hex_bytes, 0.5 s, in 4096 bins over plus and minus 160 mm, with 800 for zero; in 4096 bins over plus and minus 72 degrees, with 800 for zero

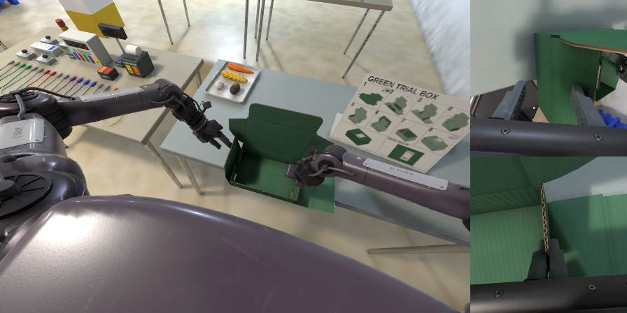R 257 672 294, 13 92 36, 94 0 -35, 2. L -45 584 389, 60 78 -18, 71 -62 -33, 58. Base. Camera 1508, 0 87 50, 100 0 0

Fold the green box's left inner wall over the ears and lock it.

8318007BC8057C57FDFFF9909A69FA89487285274C800800800
